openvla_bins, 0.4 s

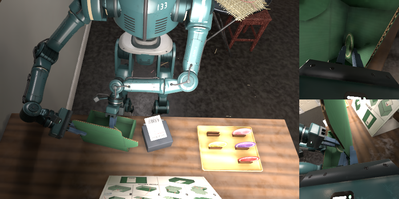R -273 133 828, 77 42 48, -15 85 -50, 7. L -175 129 937, -16 92 35, 13 -33 93, 20. Base. Camera 939, 5 -51 -86

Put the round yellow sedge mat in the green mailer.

128 128 128 128 128 128 0 130 124 139 183 140 124 46 128 128 128
